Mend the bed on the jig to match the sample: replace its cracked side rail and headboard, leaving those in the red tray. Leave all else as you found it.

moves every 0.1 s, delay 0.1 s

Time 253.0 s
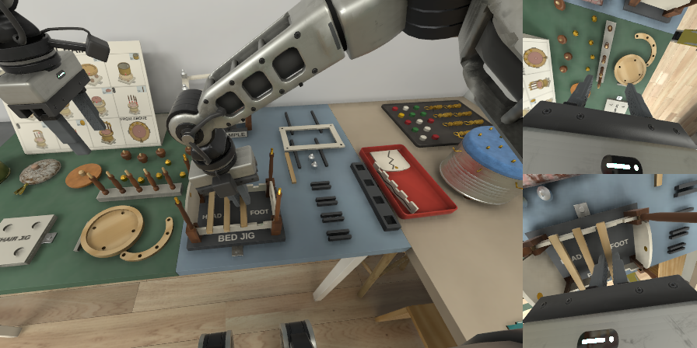C549 R489594313524597503597476508011e537501306 L422561327500600500509500400059e381512267 E494549

R498505500
R498504500501500501500
R499504500500499507500
R501504501499500513500
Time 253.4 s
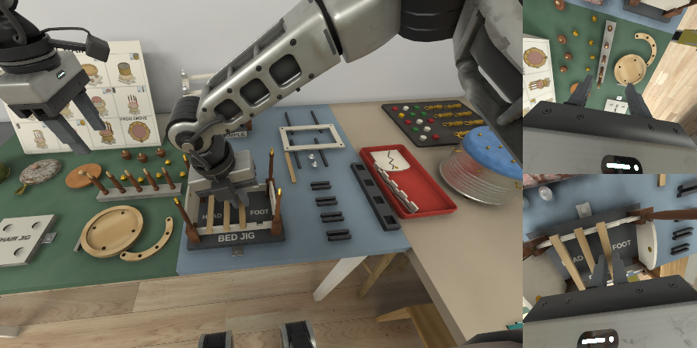C549 R489596313522597505597477508011e535502306 L422561327500600500509500400059e381512267 E494549

R501503501498500516500
R500503500498500515500
R500503499499500509500
hold
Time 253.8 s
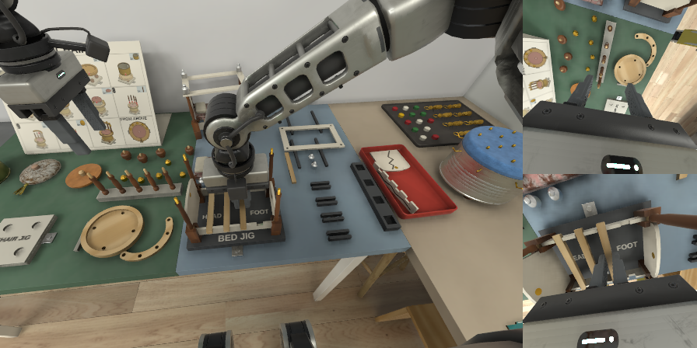C549 R489597314500600503600499508011e547502308 L422561327500600500509500400059e381512267 E494549

R500502500
hold
R500502500500500500510
hold
